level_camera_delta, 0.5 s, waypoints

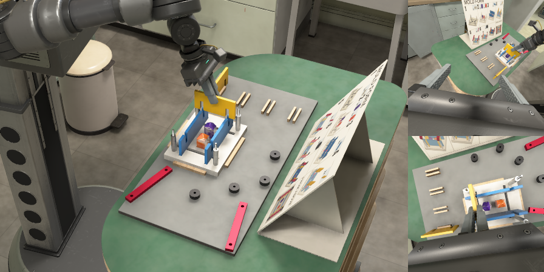R 20 1113 1329, 36 92 -16, -42 0 -91, 6. L 173 951 1704, 22 59 -78, -96 0 -28, 110. Base. Camera 1246, 0 68 73, 100 1 0

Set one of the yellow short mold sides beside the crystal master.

R500513501500500500494 B500500500
